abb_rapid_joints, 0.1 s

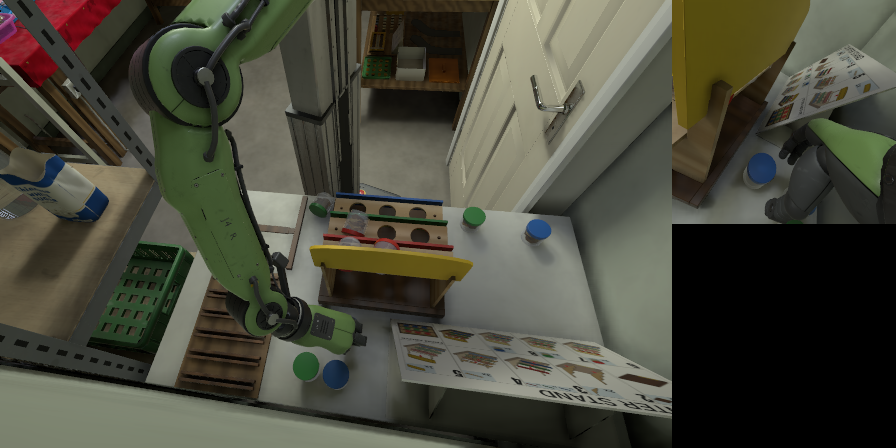R joints -61 77 68 33 67, 191 -584 105, -9 5 -100, 97 23 -7, 56, tips 15 11 124, 24 82 125, 6 82 125, -10 40 66. Torso joints 861. Base. Camera 292 -698 741, -27 45 -85, 90 43 -6
MoveAbsJ [-61.0,76.8,67.8,32.5,67.5], vmax, fine, tool0;
g_MoveTo 55.8;
Set_thumb [15.1,11.2,124.3];
Set_index [23.6,81.9,125.3];
Set_middle [6.0,82.1,125.4];
Set_ring [-9.9,40.3,65.9];
Set_torso [861.0];
Set_base [0.0,0.0,0.0];

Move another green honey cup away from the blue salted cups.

MoveAbsJ [-61.0,76.5,67.8,31.8,67.9], vmax, fine, tool0;
g_MoveTo 56.1;
Set_thumb [15.2,11.2,124.3];
Set_index [23.6,81.6,125.3];
Set_middle [6.0,82.1,125.7];
Set_base [0.2,0.0,0.0];
